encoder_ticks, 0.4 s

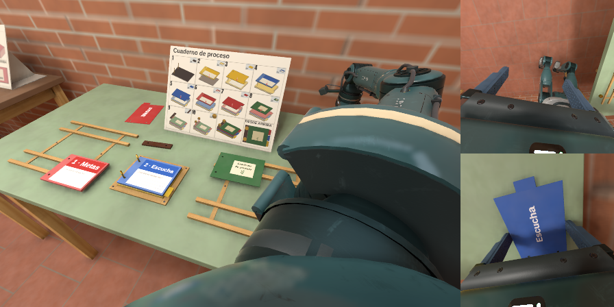R joints 99 100 -121 37 -73 76 99, 124 -809 15, 0 0 -100, 29 -96 0, 109. L joints -9 121 42 119 -48 98 -133, 304 284 322, 0 0 -100, 0 -100 0, 110. Torso joints 353. Base. Head -54 43. Camera 79 -67 466, 43 -59 -68, -81 -59 0
3171,3186,677,2473,1217,2908,3171,109,1948,3422,2523,3407,1502,3166,530,110,353,0,0,2048,1438,2537

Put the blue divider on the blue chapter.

3116,3217,885,2514,1091,3002,3199,104,1948,3422,2523,3407,1502,3166,530,110,353,0,0,2048,1438,2537
